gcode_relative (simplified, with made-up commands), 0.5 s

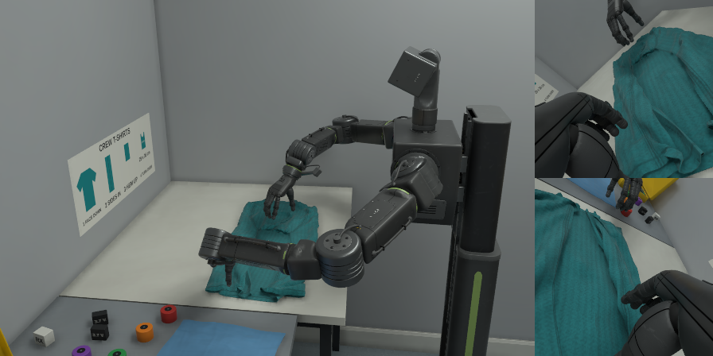R 461 -66 106, 1 0 -100, 60 80 0, 77, tips 12 -6 105, 18 82 106, 3 85 105, -11 86 103, -23 83 88. L 531 280 78, 5 -23 -97, -20 95 -24, 62, tips 13 -2 104, 18 -76 105, 3 -76 105, -11 -77 103, -23 -75 92. Base. Camera 143 1424 775, 22 -91 -34, -97 -23 -3

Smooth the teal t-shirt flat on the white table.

T1 G91 G1 X-17.2 Y92.8 Z-1.0 A-1.5 B0.8 C11.7 S76.8
T2 G91 G1 X5.5 Y-5.3 Z-1.7 A2.2 B0.5 C-0.4 S61.7
